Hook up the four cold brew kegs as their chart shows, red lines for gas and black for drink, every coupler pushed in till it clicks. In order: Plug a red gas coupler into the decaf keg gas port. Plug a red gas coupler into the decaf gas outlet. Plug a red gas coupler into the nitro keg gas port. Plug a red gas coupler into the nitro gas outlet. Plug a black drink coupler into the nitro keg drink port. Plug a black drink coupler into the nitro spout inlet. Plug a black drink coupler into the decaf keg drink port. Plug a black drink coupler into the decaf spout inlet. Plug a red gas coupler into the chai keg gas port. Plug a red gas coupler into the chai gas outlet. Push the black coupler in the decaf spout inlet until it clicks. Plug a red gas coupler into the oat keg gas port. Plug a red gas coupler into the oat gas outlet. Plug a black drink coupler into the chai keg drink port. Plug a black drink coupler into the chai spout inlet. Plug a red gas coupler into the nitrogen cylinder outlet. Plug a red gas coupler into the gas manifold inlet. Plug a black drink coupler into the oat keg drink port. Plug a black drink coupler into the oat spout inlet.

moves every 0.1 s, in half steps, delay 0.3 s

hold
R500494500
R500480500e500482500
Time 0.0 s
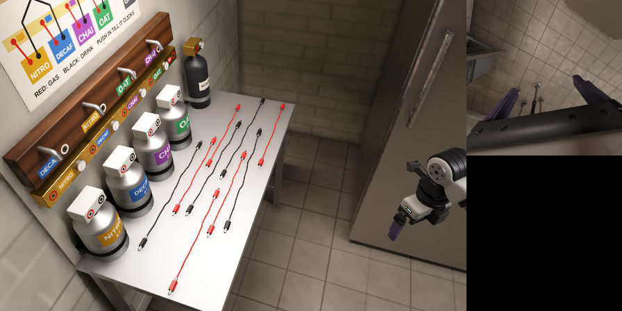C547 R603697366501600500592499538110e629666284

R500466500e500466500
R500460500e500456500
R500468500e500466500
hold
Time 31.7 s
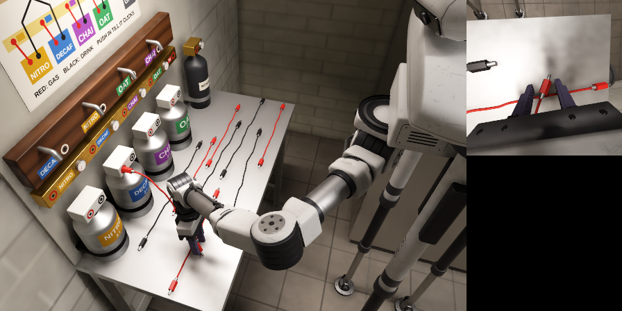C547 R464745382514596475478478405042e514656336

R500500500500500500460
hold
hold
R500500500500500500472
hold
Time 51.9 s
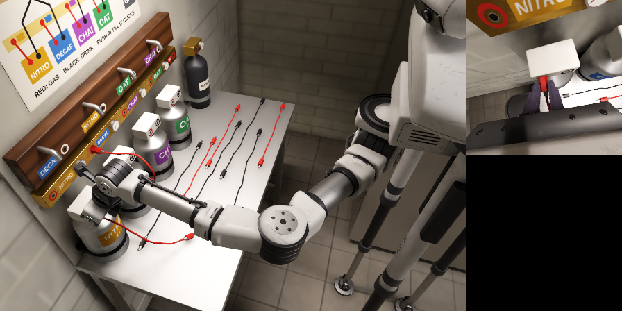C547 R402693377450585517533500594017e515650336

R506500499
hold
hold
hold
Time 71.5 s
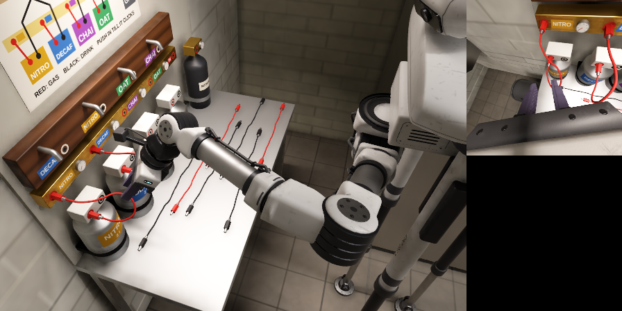C547 R435666375438577489483500599028e541625323

R585562533502466494500
R580566536502466497500
R578568538502466497500e461502521
R578568535502466497500e454504527
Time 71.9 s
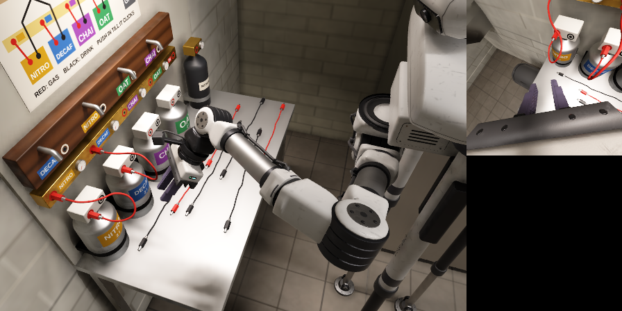C547 R453675379444579476460499592028e540627322

R577568537502466497500e446510531
R571572538502466497500e441506539
R564576538503466495500e435512547
R554578538503466495500e430526551
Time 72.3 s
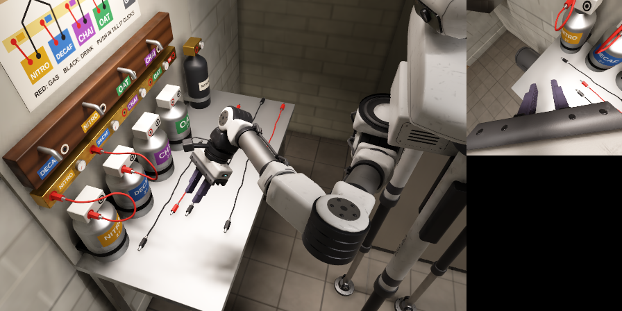C547 R469689387452580464440500580028e532628327

R544582541504466498500
R534586541504466498500e428548557
R526588543504468498500e433550560
R519586543504468498500e441558556
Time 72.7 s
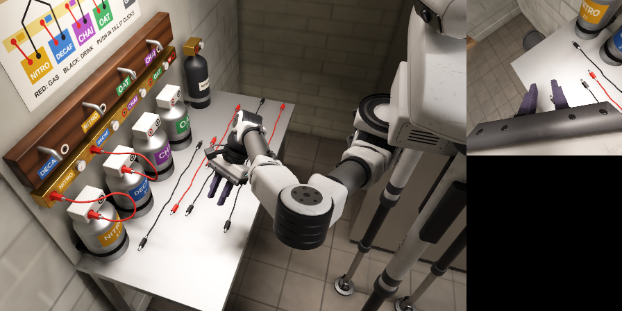C547 R481704394464582455423500563028e518633337

R516588543504470498500e449572552
R513580536504472498500e461572548
R510568531501478498500e471562538
R507544522501484498500e481542523
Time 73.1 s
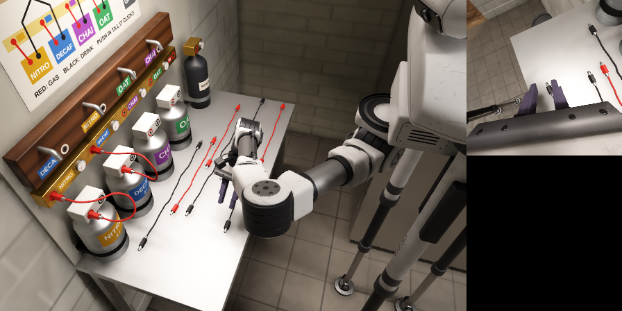C547 R486722403475583450410500544028e506645348

R503522510e493518510
R502504501502498501500
hold
hold
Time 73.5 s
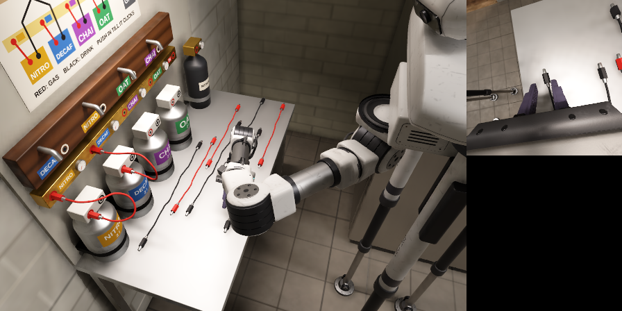C547 R488733408484584448405501531028e501654354

hold
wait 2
R495518494510498497500
R490538486519494494500
R489552480523492492500
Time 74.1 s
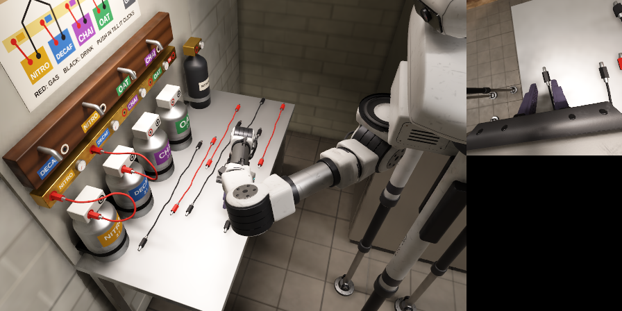C547 R488734408483584448405500531028e502654354

R491552481519494494500
R493546483e520518472
R496534485506500499500
R497518490
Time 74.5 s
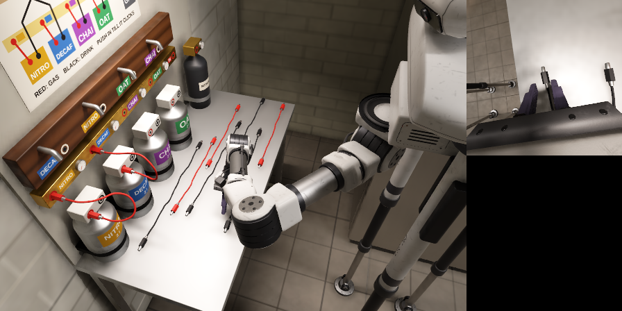C547 R486741405489590458404501527028e507660345

R500508497
hold
R502500501499500502472
R500498500
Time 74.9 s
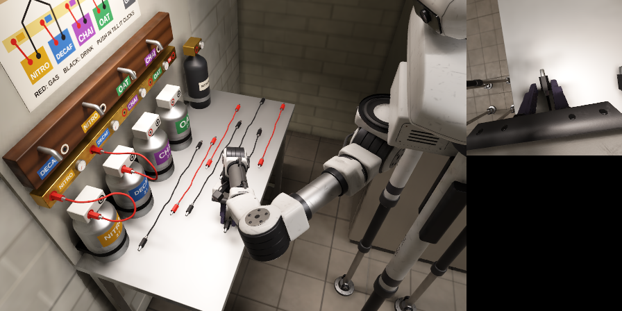C547 R486747403490592461404500527028e509661343

R500498500500500500500
hold
hold
hold
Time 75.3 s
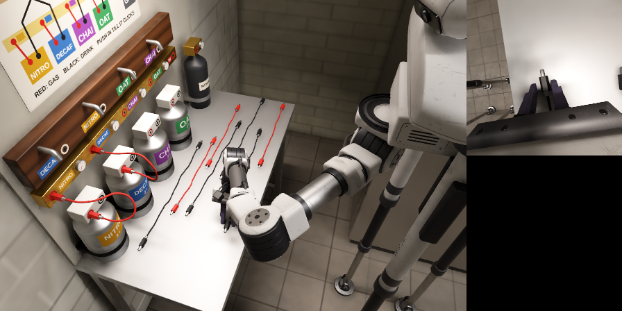C547 R486747403489591461404500527025e509661344

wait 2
R500476497500504500500
R495448494500512500500
R483426493500520500500
R467424494498528499500e510436485
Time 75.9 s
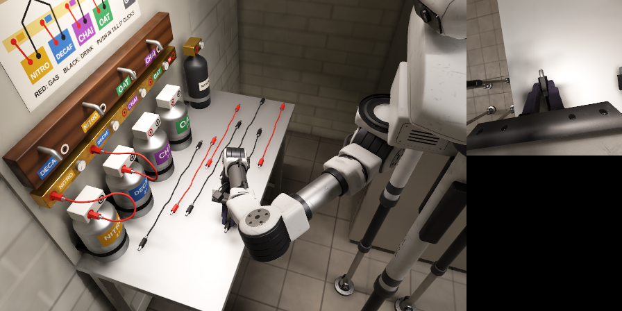C547 R486746403489591461404500528017e509661343

R451430497498534499500e509434491
R440440502499538502500
R437448502499540502500
R437446502500540500500
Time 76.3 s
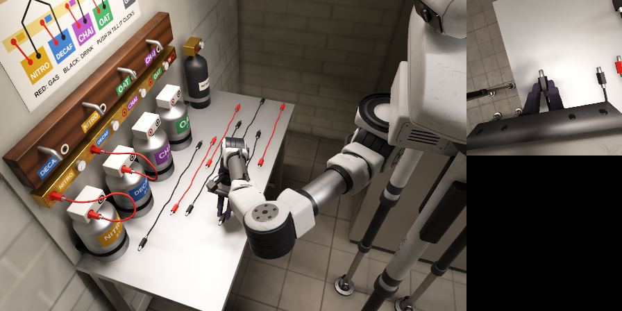C547 R480731402482591464410500544017e511649340

R437446502500540500500
R436446504500540500500
R436448504499540502500e511466498
R436448501500538500500e512468496
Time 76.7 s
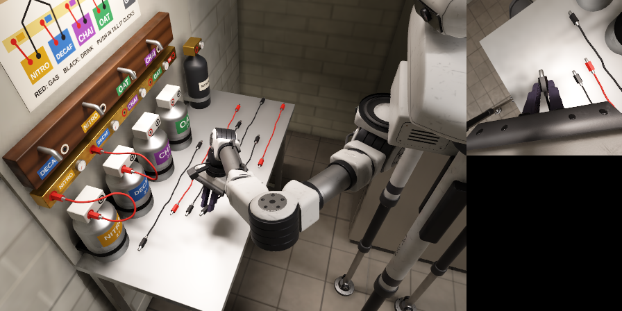C547 R467720402473592470426500567017e513642339

R437448502500538500500e512476494
R437446502500540500500e510480497
R436450501499540502500
R435452498499540502500
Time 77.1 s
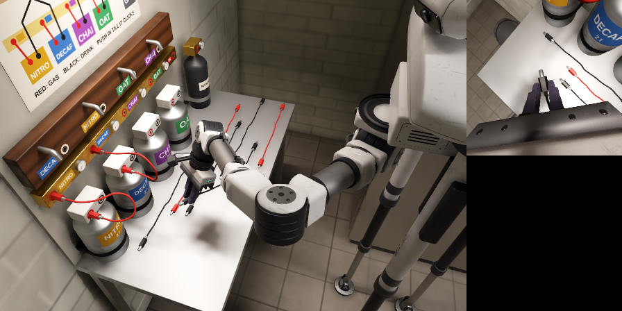C547 R454710403466592478447500585017e516636338

R436456494500540500500
R435460488500540500500
R435466481500540500500
R434474473500538500500e503504495
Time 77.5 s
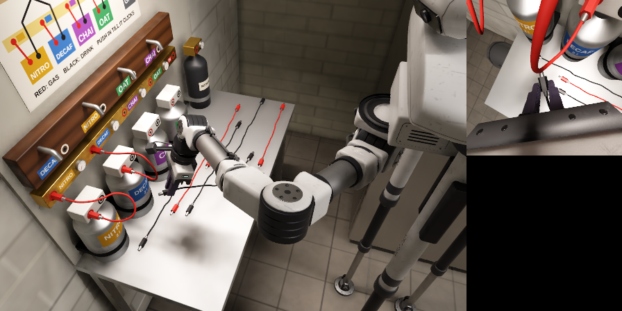C547 R442700403461591488472500596017e517634337

R432480464500538500500e502512494
R432486457499540502500e499520494
R437492451499540502500e496528495
R440494446499538502500e499526494
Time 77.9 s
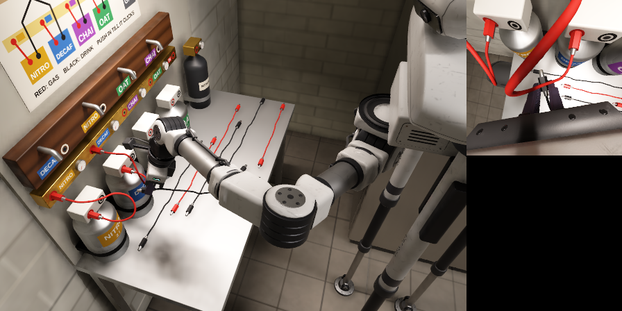C547 R428694398460592500499500600017e517635336

R450494450500534500500
R459496457500528500500
R477500474497518500500
hold
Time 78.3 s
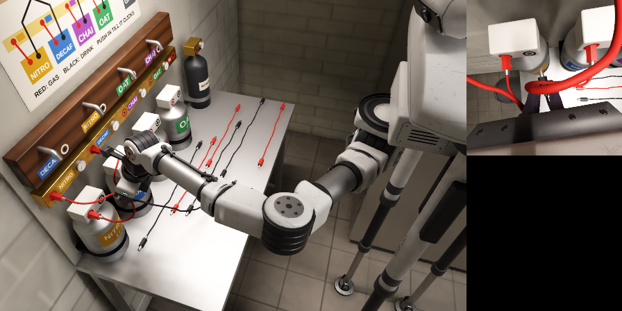C547 R416693388460591510525500597017e517641335

hold
hold
hold
R500500500501500498500
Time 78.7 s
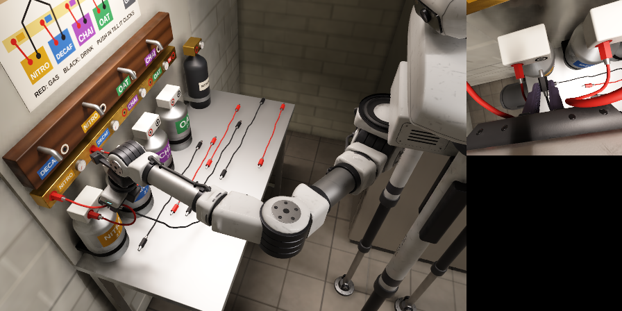C547 R414693385461591513532501595017e516643336

hold
hold
hold
hold
hold
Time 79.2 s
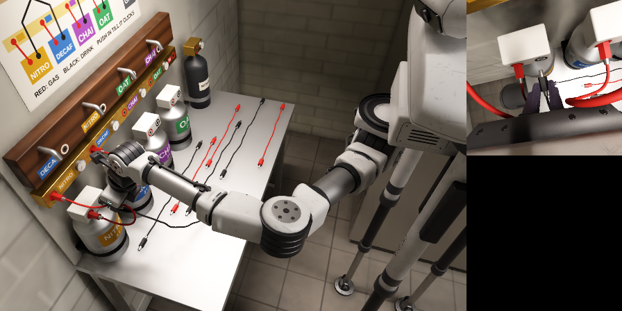C547 R414693385462591513532500595017e516643336

R494498508500502500500
R488496514498502499500
R482498515498502499500
R483500507
R489500505
hold
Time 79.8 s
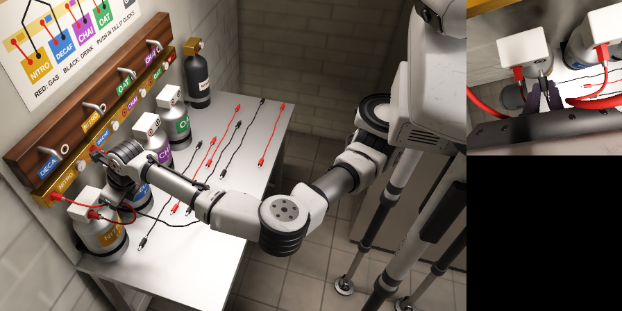C547 R412692386462592513533500594017e514643338

hold
R500500500
hold
hold
